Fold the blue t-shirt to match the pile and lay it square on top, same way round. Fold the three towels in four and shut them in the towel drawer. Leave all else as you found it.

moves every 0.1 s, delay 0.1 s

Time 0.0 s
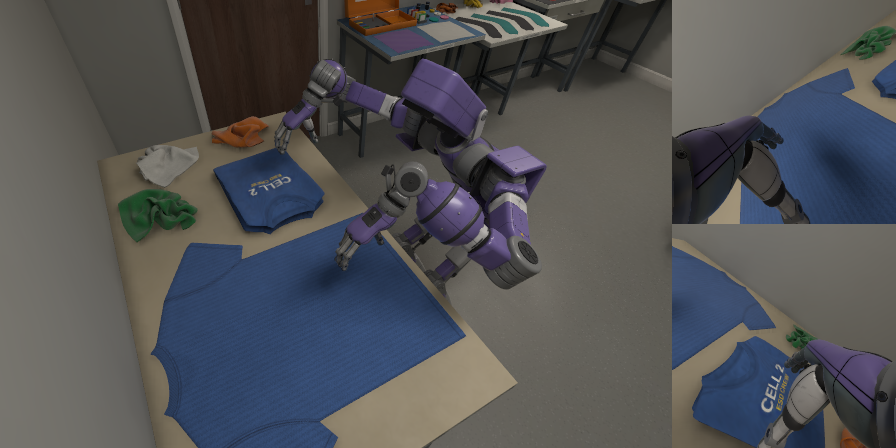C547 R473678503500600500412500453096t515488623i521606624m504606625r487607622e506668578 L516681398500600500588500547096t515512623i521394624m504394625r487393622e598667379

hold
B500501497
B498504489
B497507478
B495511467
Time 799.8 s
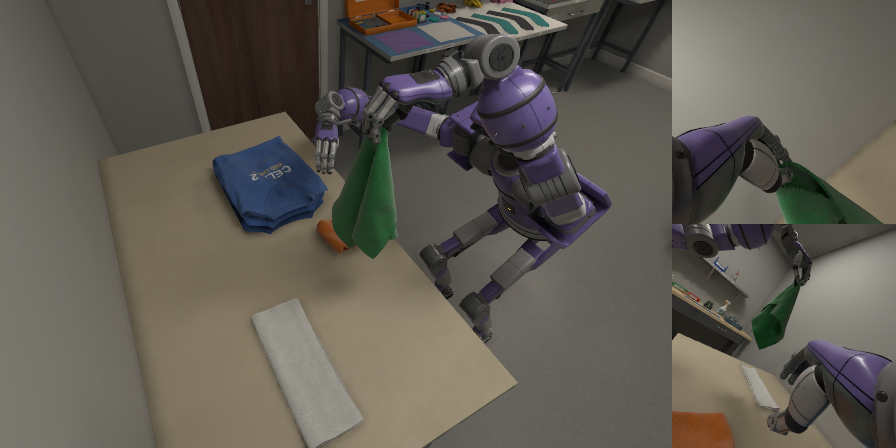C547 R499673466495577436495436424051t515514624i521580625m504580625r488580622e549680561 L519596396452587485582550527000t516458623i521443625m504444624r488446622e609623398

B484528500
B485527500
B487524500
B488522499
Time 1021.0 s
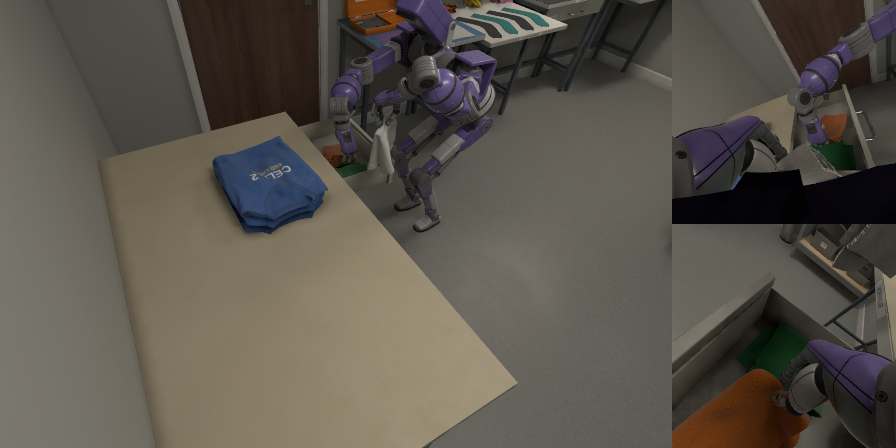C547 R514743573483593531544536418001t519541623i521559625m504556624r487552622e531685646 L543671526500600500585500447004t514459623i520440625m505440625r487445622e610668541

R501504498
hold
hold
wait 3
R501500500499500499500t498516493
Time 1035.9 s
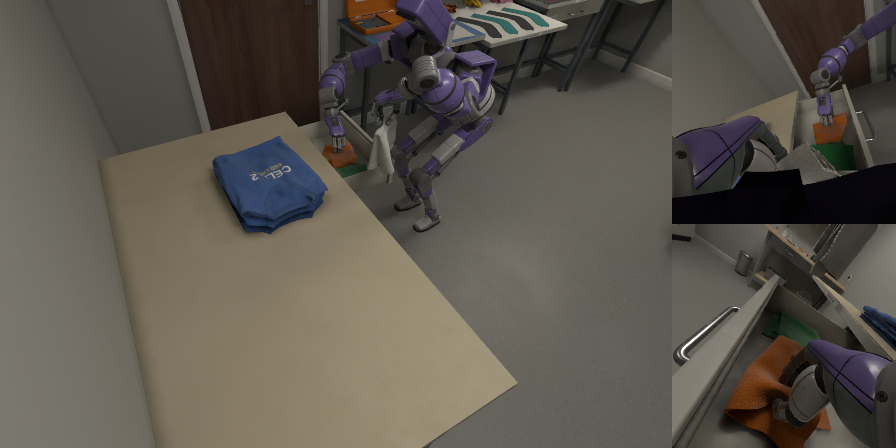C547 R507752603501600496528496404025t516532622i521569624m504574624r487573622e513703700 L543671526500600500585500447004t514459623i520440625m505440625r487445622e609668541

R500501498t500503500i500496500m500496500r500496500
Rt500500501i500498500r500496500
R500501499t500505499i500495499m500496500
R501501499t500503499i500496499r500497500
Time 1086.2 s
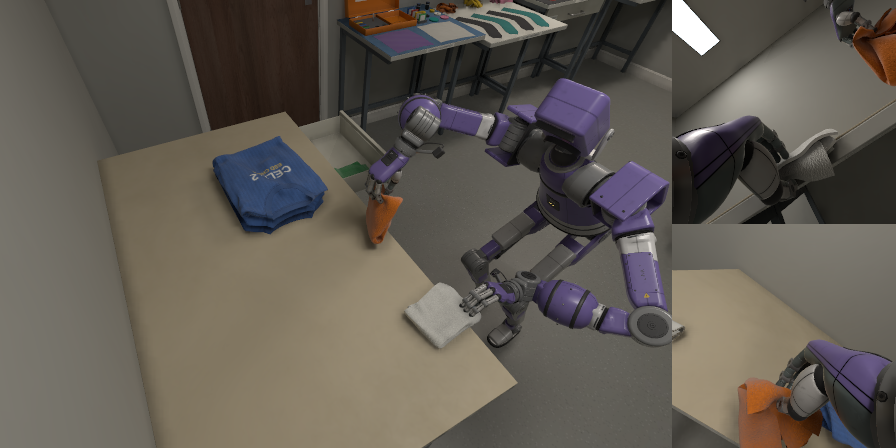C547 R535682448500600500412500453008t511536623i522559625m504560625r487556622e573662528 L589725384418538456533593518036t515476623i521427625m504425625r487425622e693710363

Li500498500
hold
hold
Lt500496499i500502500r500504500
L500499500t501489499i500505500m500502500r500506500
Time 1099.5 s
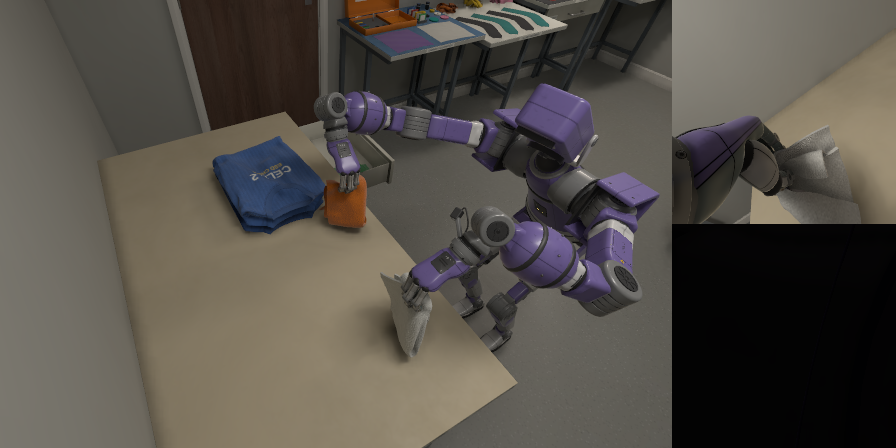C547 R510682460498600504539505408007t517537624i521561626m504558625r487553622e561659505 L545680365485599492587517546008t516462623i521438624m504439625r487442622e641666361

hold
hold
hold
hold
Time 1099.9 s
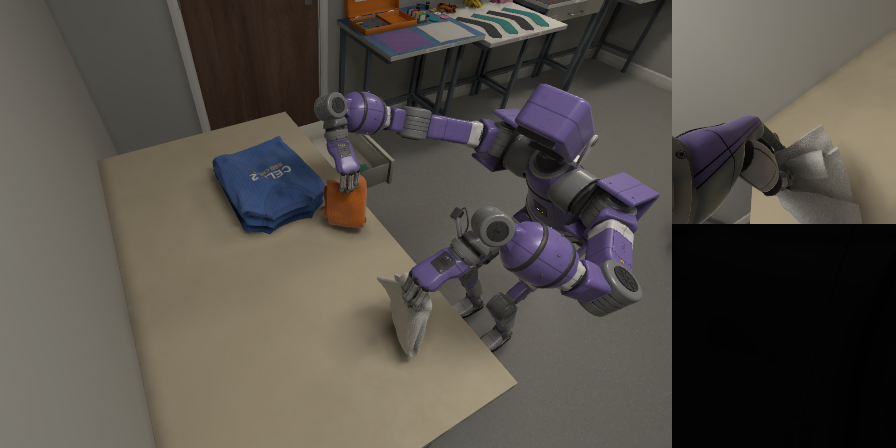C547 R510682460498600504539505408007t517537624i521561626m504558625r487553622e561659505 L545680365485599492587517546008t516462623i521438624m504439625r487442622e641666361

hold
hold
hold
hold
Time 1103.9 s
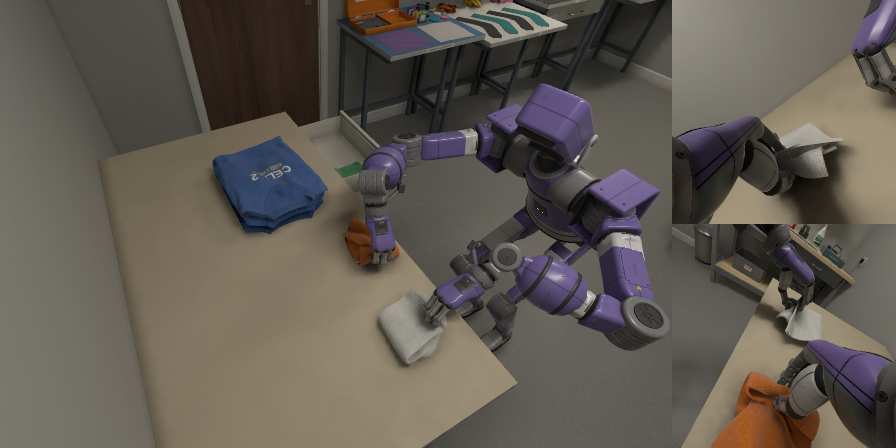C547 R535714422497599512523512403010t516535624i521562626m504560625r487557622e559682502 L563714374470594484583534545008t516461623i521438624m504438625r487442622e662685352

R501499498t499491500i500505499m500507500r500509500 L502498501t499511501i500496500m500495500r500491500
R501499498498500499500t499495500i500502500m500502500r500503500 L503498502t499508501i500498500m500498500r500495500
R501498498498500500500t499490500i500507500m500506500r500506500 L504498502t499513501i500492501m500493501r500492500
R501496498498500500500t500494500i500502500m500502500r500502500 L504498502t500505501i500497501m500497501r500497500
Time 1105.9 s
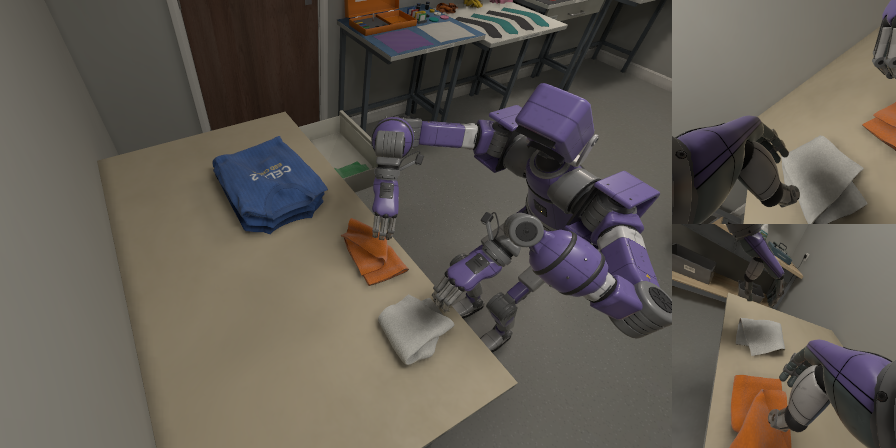C547 R536691427499600500488500401043t515518624i521576625m504576626r487576622e558673515 L567691373484598491587518546043t515482624i521424626m504424626r487424622e659672353

R500500500 L500500500500500500500
hold
hold
R503502498499497500500 L500500497
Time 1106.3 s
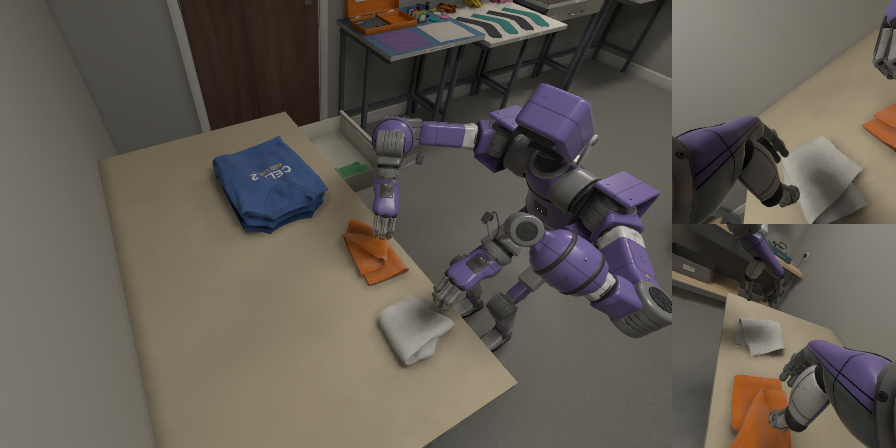C547 R536691427500600500488500401043t515518624i521576625m504576626r487576622e558673515 L567690373485598492587518546043t515482624i521424626m504424626r487424622e659672353

R505505496499495499500 L501499495500501500500
R508509494500492499500 L502497493500503499500
R510510493500489500500 L503496491500504499500
R512512493500487500500 L504496490501504499500
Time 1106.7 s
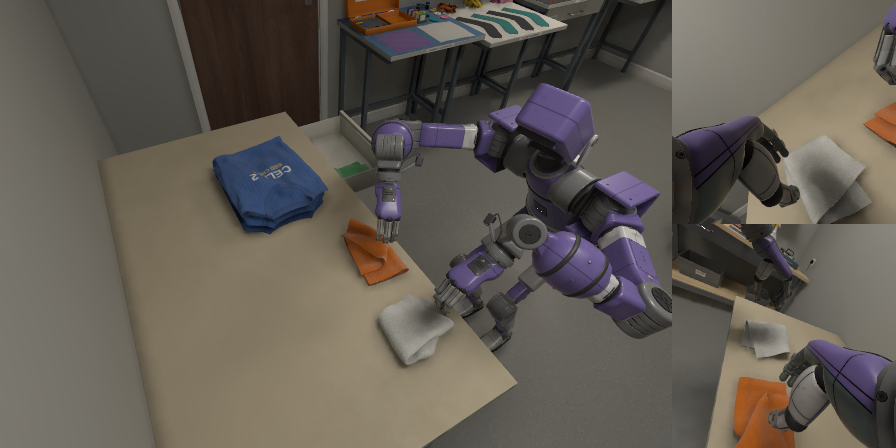C547 R539693425500600500497500400043t515518624i521576625m504576626r487576622e558674514 L568690370485599492588517544043t515482624i521424626m504424626r487424622e660672352

R511513493500487500500 L504496490501503500500
R509514493500487500500 L503496491501504500500
R509514493500487500500 L503497492500504499500
R507515495500487500500 L503498492500504499500
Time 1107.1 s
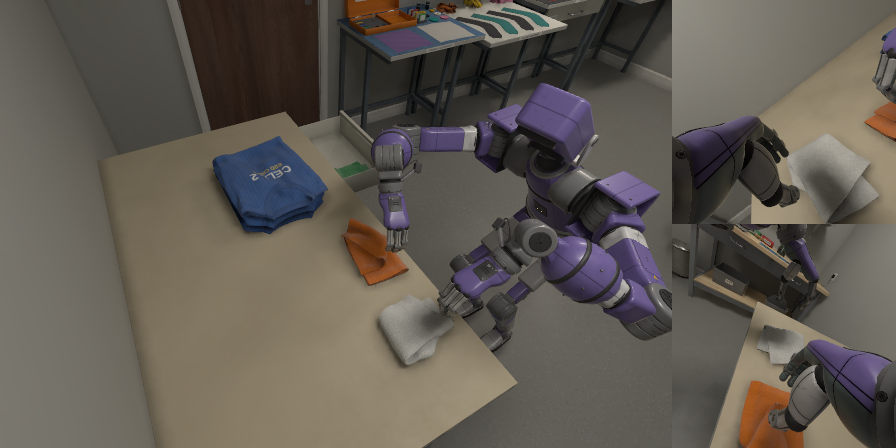C547 R543698422500600500516500401043t515518624i521576625m504576626r487576622e558678510 L569688367485599494591516539043t515482624i521424626m504424626r487424622e663672352

R507515496500486499500e500504492 L502497493500504499500
R505515496500486499500e501505492 L502498494500504499500
R504515497500487500500 L502498495500504499500
R502516498500489500500 L502499495501503500500
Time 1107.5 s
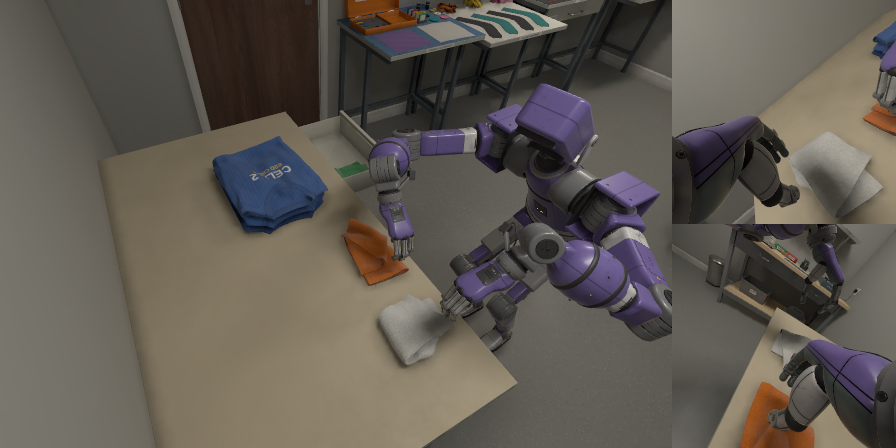C547 R545704420501600500534500406043t515518624i521576625m504576626r487576622e558680507 L570687364487599494593515534043t515482624i521424626m504424626r487424622e665672351

R501517499500491500500 L502500496501503500500
R500518500500495500500 L502500497
R500518501500498500500 L502500498
R500518501 L501500498
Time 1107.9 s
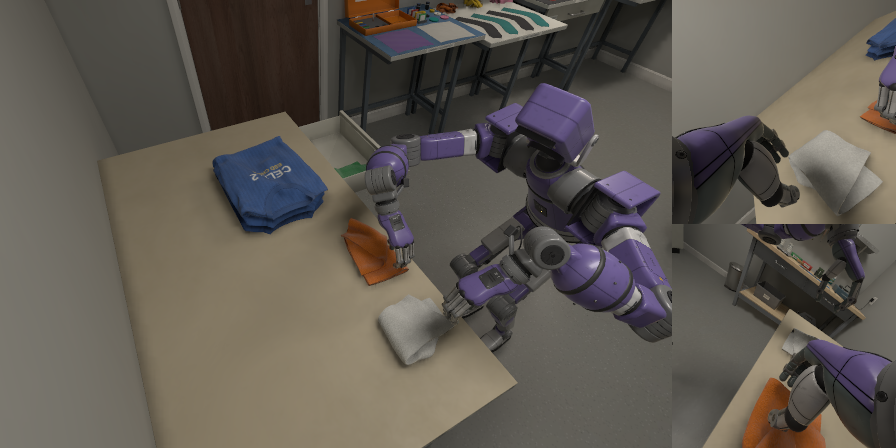C547 R546712420500600500544500410043t515518624i521576625m504576626r487576622e559684505 L571687362487599496594514531043t515482624i521424626m504424626r487424622e666673351

R498517500 L501500498
R493513497
R489507495
R488503494
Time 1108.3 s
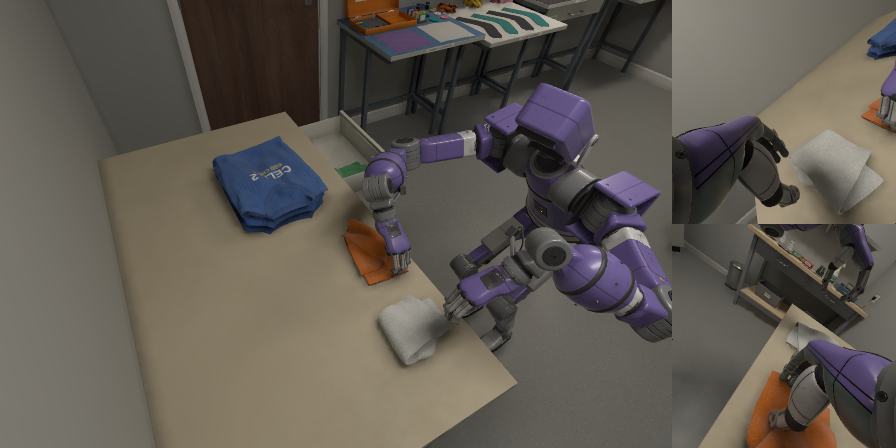C547 R544718420501600500544500410043t515518624i521576625m504576626r487576622e559688505 L571687362487599496594514531043t515482624i521424626m504424626r487424622e667673351

R491501495
R495500497
R498500499
hold
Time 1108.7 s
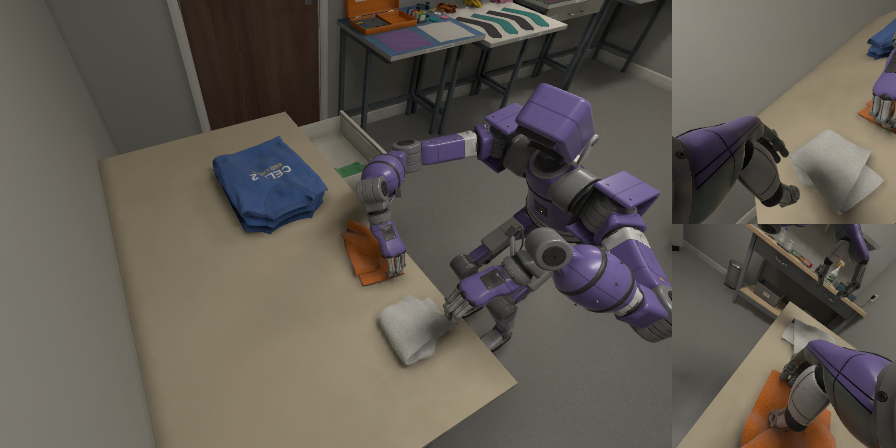C547 R541718418501600500544500410043t515518624i521576625m504576625r487576622e559687501 L571687362487599496594514531043t515482624i521424626m504424626r487424622e667673351

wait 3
R500501500t500500501
R500502500
R500503500
R500503500t499500500
R500503500i500499500
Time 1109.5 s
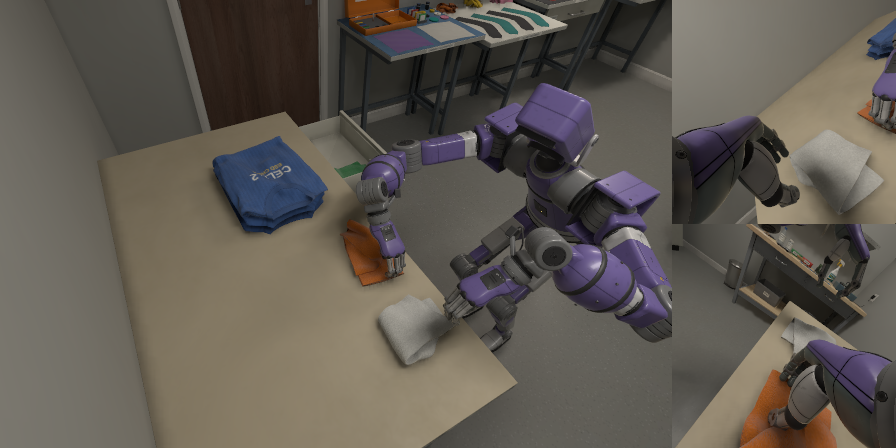C547 R541718418501600500544500410043t515518625i521576625m504576625r487576622e559687501 L571687362487599496594514531043t515482624i521424626m504424626r487424622e667673351

Rm501501500
Rt499499500
Rt500501500i500498500m500499500r500498500
R500503501t500508499i500496500m500498500r500494500
Rt501515497i500493499m500496499
Rt501520495i500490498m500494499r500495500
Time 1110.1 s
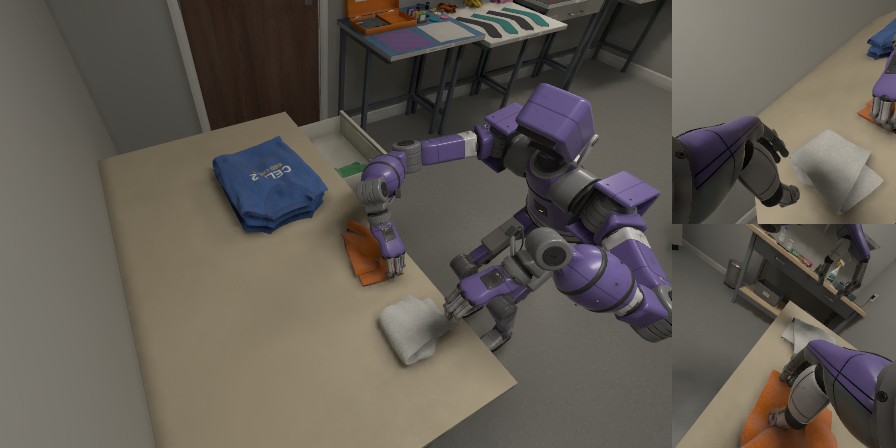C547 R541719418500600500544499410040t515519625i521574625m504575625r487574622e559688501 L571687362487599496594514531043t515482624i521424626m504424626r487424622e667673351

Rt501513497r500496500
Rt500504499i500496499m500497500r500496500
R499502501t500497502i500500501r500497500
Rt499496502i500501501m500499501r500497500
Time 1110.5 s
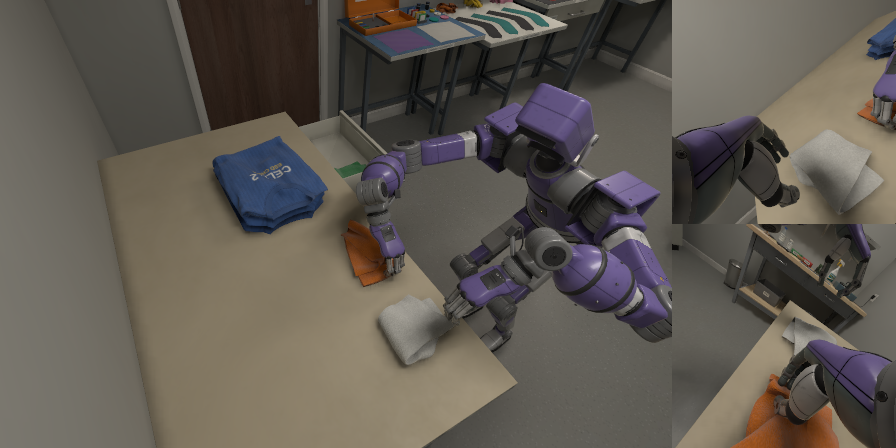C547 R541719418501600500544499410017t516535621i521566624m504569624r487569622e559688502 L571687362487599496594514531043t515482624i521424626m504424626r487424622e667673351

R500503501t499495502i500501501
R500503500m500499501r500497500
hold
Rt500496501i500502501r500500499
R499503501t500494501i500503501m500502501r500504500
Rt500492501i500504500m500503500r500506500
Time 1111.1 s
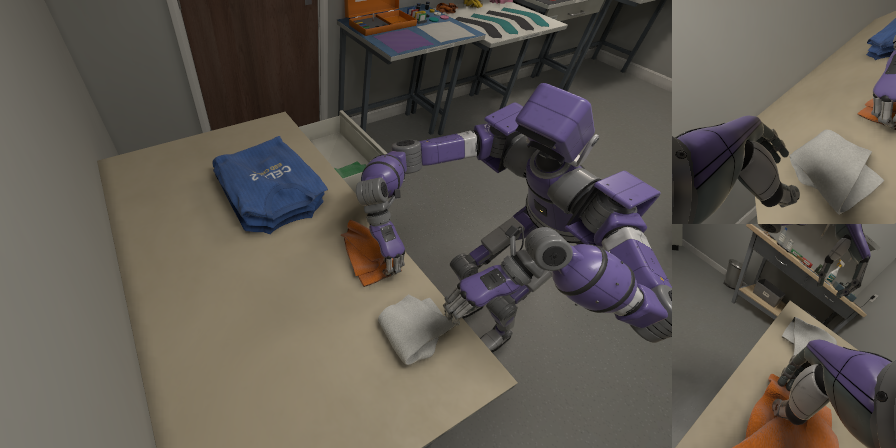C547 R541719418501600499544499410021t515531623i521566625m504568625r487564622e559688502 L571687362487599496594514531043t515482624i521424626m504424626r487424622e667673351

Rt499492501i500504500r500506500
Rt499493501i500504501m500503501r500503500
Rt499496501i500502501m500501501r501500500
Rr500499500
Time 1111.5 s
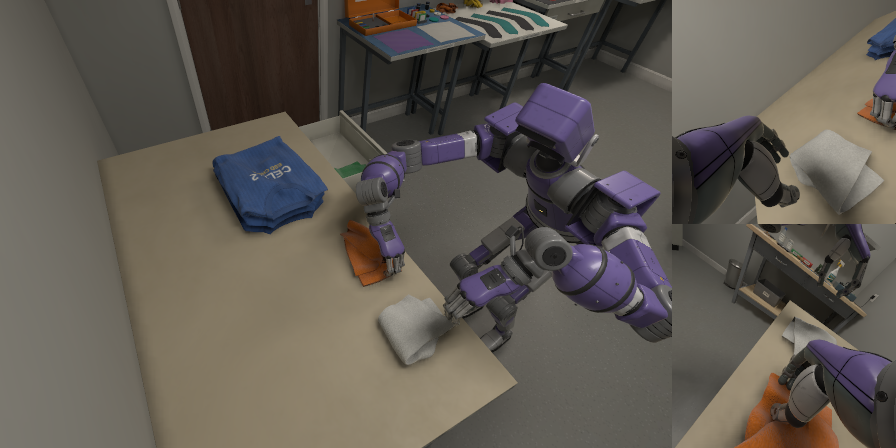C547 R541719418501600499544499410028t515526624i521569625m504569624r487570621e559688502 L571687362487599496594514531043t515482624i521424626m504424626r487424622e667673351

Rt500500501i500498500m500499501r500498500
R500503501t500505499i500497499r500494500
Rt501514497i500492498m500497499
Rt502521494i500489497m500495498r500495500
Ri500491498
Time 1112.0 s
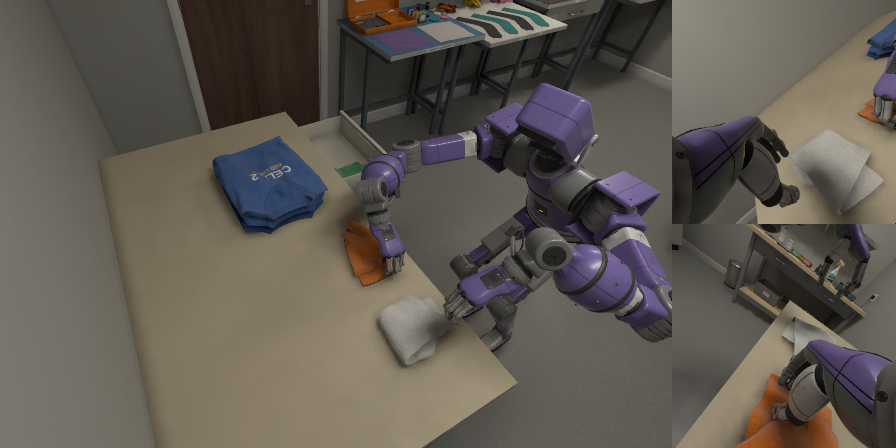C547 R541719418500600500544499410023t515529624i521566625m504568625r488565622e559688502 L571687362487599496594514531043t515482624i521424626m504424626r487424622e667673351

Rt501512496i500493498m500496499r500498500
R499502501t500507498i500494499r500498500
R499503501t500504499i500496499m500497500
Rt499500500i500497500m500498500r500498500
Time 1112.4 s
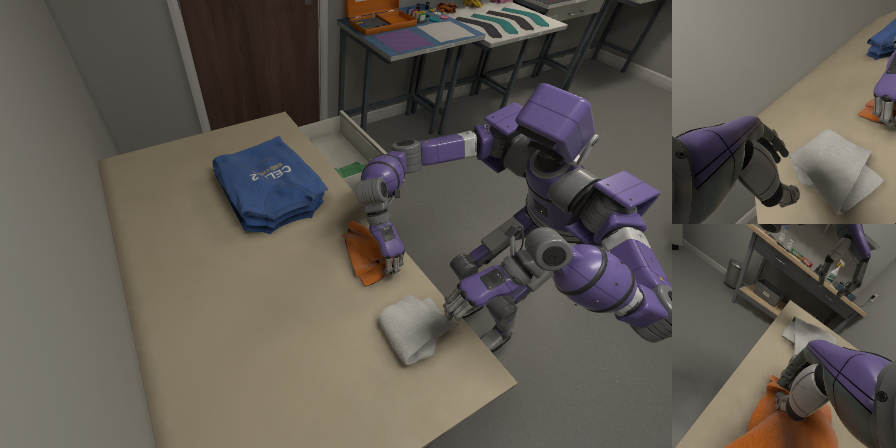C547 R541719418500600500544499410008t517540621i521561624m504565624r488562621e559688502 L571687362487599496594514531043t515482624i521424626m504424626r487424622e667673351

Rt499498501i500499500m500499501
Rt499497501
Rr500499500
Rt499501500i500498500m500499500r500498500
Rt500508498i499495499m500497499
Rt501514495i499491497m500495498
R499503502t501514495m500495499
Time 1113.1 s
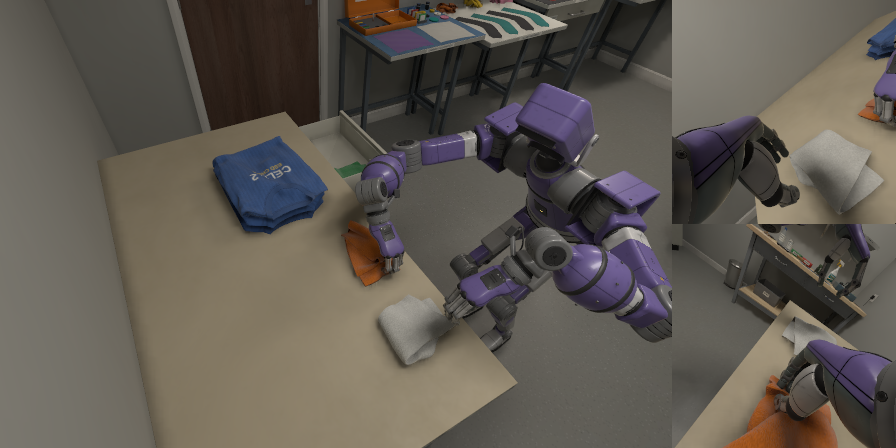C547 R541719418501600499544499410008t516539622i521560624m504563624r488559622e559688502 L571687362487599496594514531043t515482624i521424626m504424626r487424622e667673351

Ri500491497m500495499r500499500
hold
Rt501512495i500490497m500495499r500499500
R500504501
Rt501513495r500499500
R499503502m500495498r500499500
hold
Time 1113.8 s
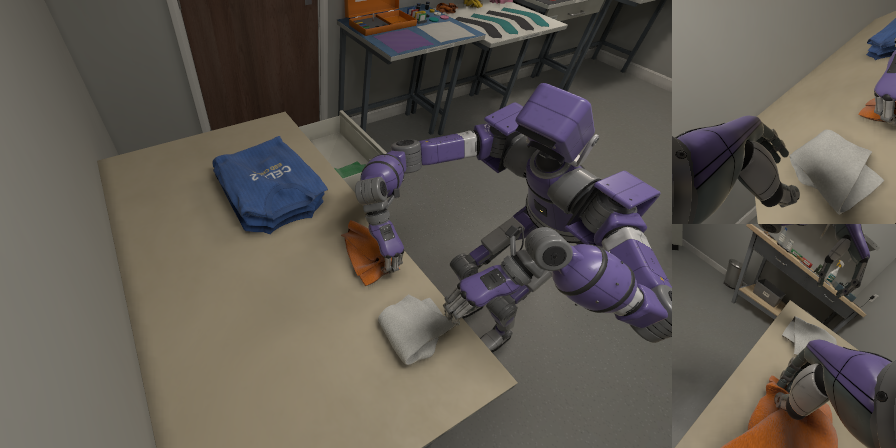C547 R540719419500600499544499410005t516540622i521560624m504562625r488558621e559688502 L571687362486599496594514531043t515482624i521424626m504424626r487424622e667673351

Ri499490497r500499500
hold
Ri500489497
hold
Rt501514495m501495499r500499500
hold
Ri499489496m500494498
Rt501515494r500499500
hold
Rr500499500
hold
Rm501494498
R500500500500500500500
hold
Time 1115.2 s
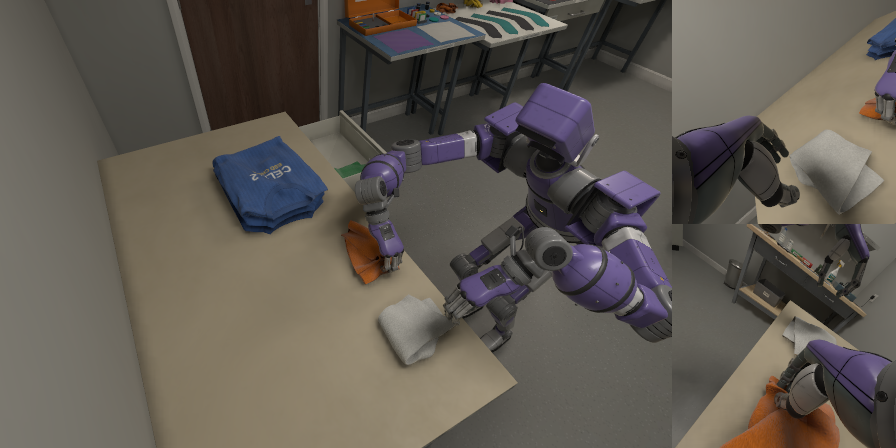C547 R540719419501600499544499410005t516541622i521560625m504561625r488556622e559688502 L571687362487599496594514531043t515482624i521424626m504424626r487424622e667673351

R500499501
R500497501501500500500i500488496
R500495501m500494498
R500494500
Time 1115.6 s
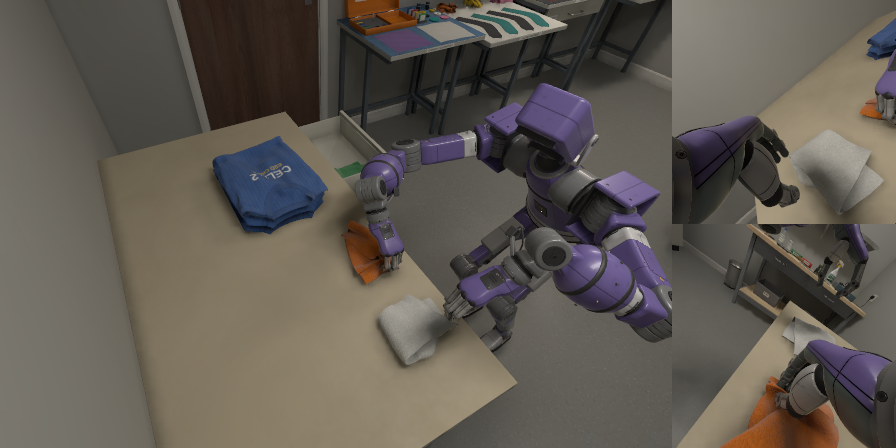C547 R540718419501600500544499410004t517541623i521559625m504561625r488555622e559688503 L571687362487599496594514531043t515482624i521424626m504424626r487424622e667673351

R500494500r500499500
R500494500m500494498
R500494500
Rt501516494
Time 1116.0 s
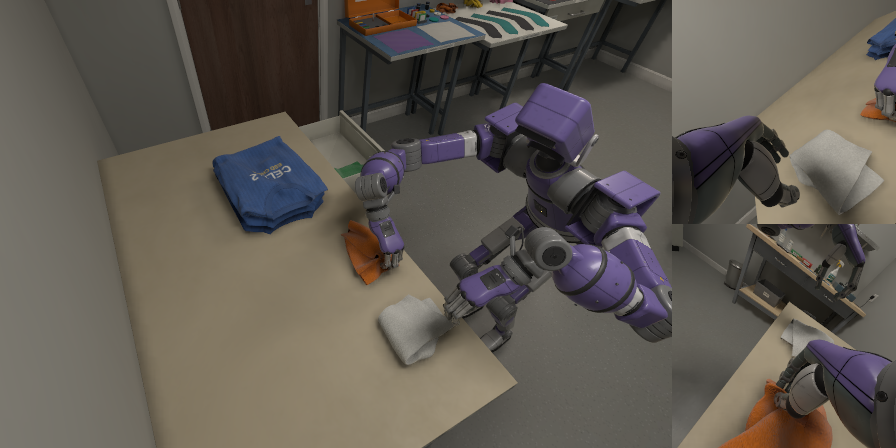C547 R540716420501600500544500410004t517540623i522559625m504560625r488555622e559686502 L571687362487599496594514531043t515482624i521424626m504424626r487424622e667673351

hold
Ri499488496
Rm501493497r500499500
R500499500i499487495
R500496500t501516493
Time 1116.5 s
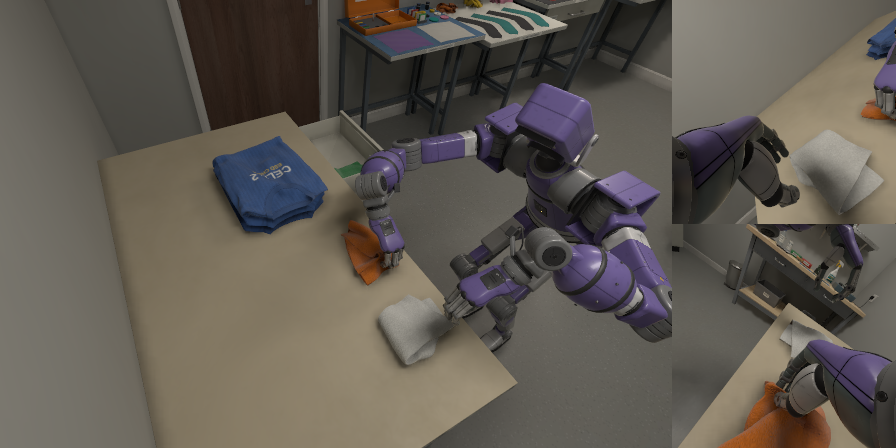C547 R540715419501600500544500410004t517541623i522559626m504560625r488554622e559686502 L571687362487599496594514531043t515482624i521424626m504424626r487424622e667673351

R500492500500502500500
R499488501500503500500
R499484501500504500500
R499479502500505500500
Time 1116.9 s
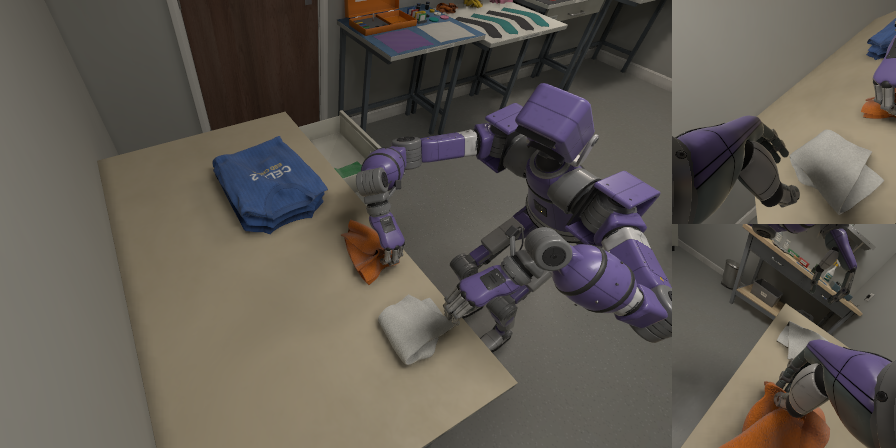C547 R540711420501600500542500409004t517541623i522559625m505560625r488554622e559685502 L571687362487599496594514531043t515482624i521424626m504424626r487424622e667673351

R499475502500506501500
R498474503500507501500
R498473504500508500500
R498474504500507500500e499483504
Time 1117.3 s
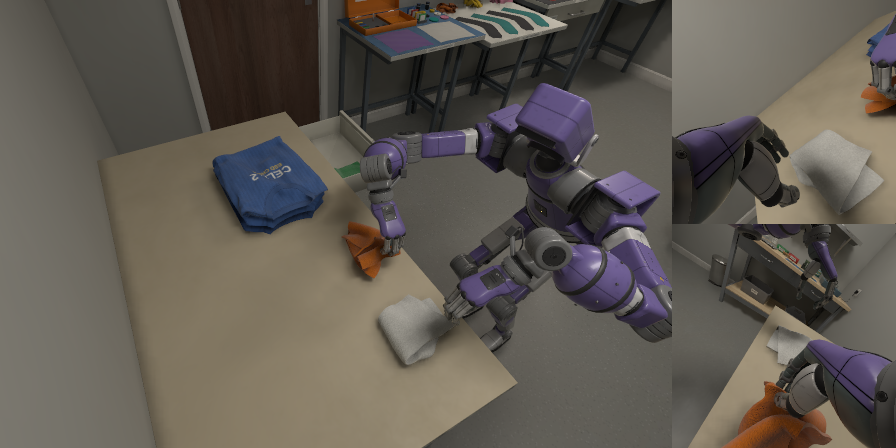C547 R539701421500600500533500406004t517541623i522559625m505560625r488554622e559680503 L571687362487599496594514531043t515482624i521424626m504424626r487424622e667673351

R498473504500508500500
R498475504500509500500
R498475505501511500500
R497477505501512500500
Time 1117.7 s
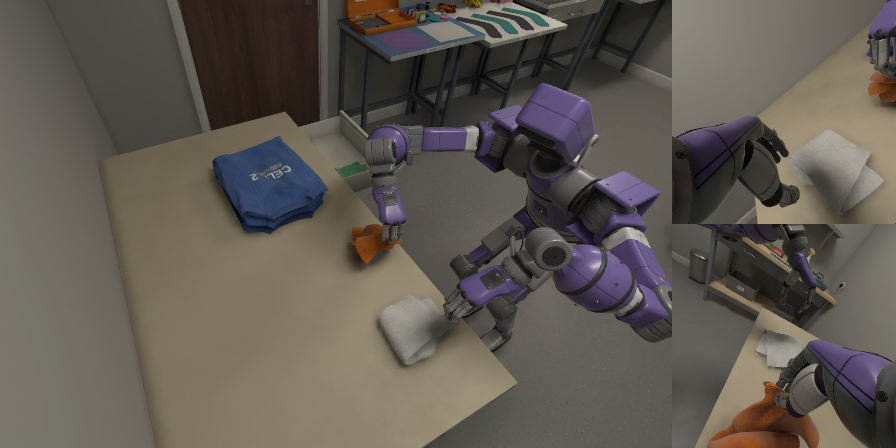C547 R539691422500600500522500402004t516541623i522559625m505560625r488554622e558674505 L571687362487599496594514531043t515482624i521424626m504424626r487424622e667673351

R497477505501514500500
R497478506501515500500
R498479507501515500500
R498479508501515500500
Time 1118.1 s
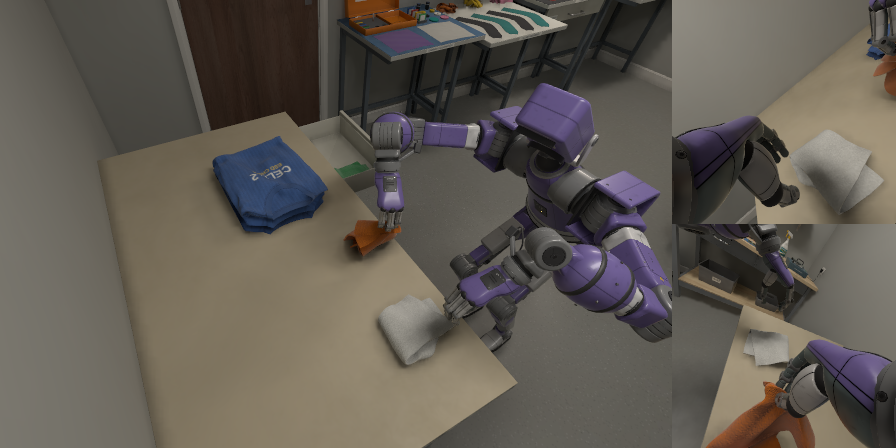C547 R537681425500600502502502400004t515541623i522559625m505560625r488554622e559669507 L571687362487599496594514531043t515482624i521424626m504424626r487424622e667673351

R498479508501515500500
R498480508501514500500
R498480508501514500500
R498481508502514500500e504484504
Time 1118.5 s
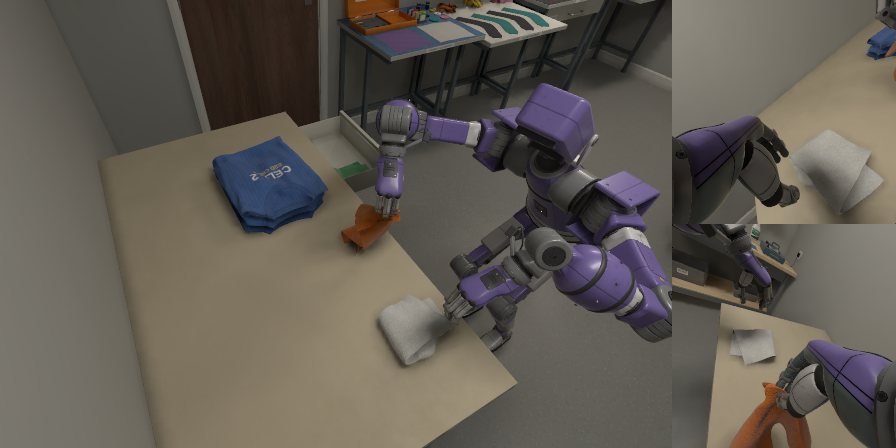C547 R537674428501600503484503401004t515541623i522559625m505560625r488554622e559663510 L571687362487599496594514531043t515482624i521424626m504424626r487424622e667673351

R498481508502515500500e504484504
R499482507501515500500e504484504
R499484507501515500500
R499482507501515500500
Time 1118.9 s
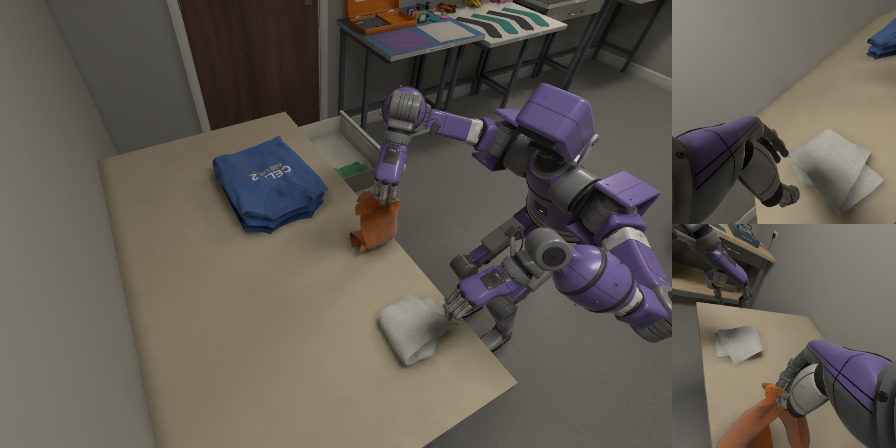C547 R536666431502600504461505408003t514541623i522558625m505560625r488554622e561657511 L571687362487599496594514531043t515482624i521424626m504424626r487424622e667673351

R500483507501514500500t503516494
R500483507501514499500
R500485506501514499500
R501484507501515499500
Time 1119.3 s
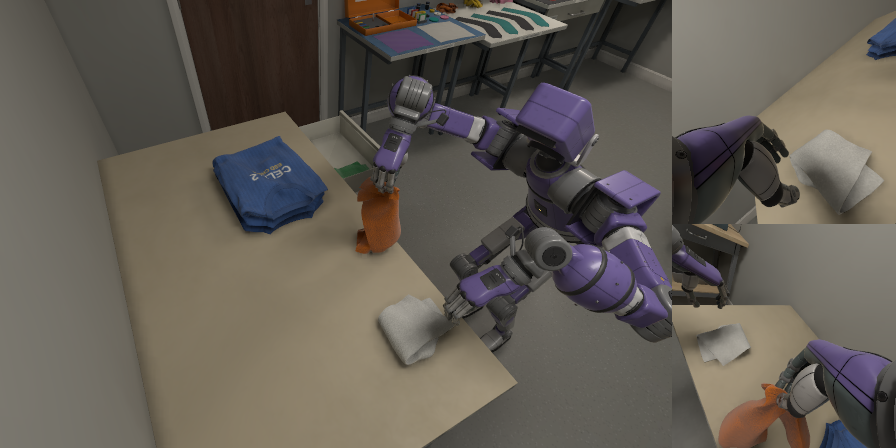C547 R536659434504600505443506418003t513541623i522558625m505560625r488554622e562652512 L571687362487599496594514531043t515482624i521424626m504424626r487424622e667673351

R502485507502515499500
R502485507501515499500
R502486507501514500500
R502486507501514500500
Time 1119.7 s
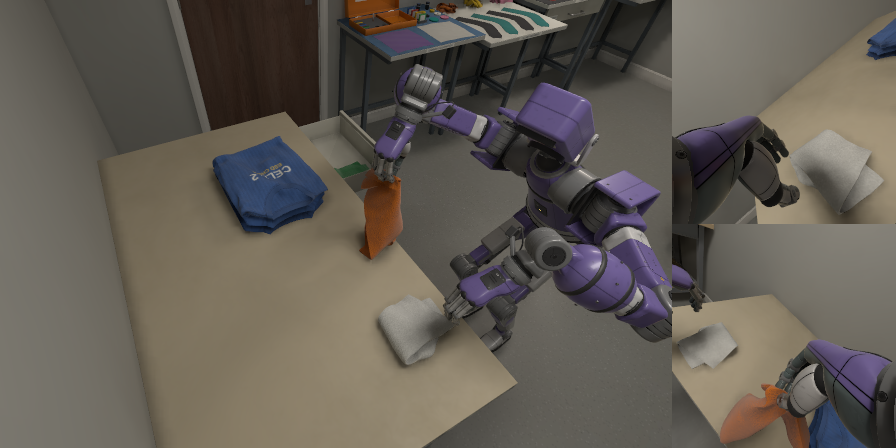C547 R537653437506600505429508430003t512541623i522558625m505561626r488554622e564647511 L571687362487599496594514531043t515482624i521424626m504424626r487424622e667673351

R503486507501514499500
R503488506501513499500
R503490505501511500500
R502493504501508500500
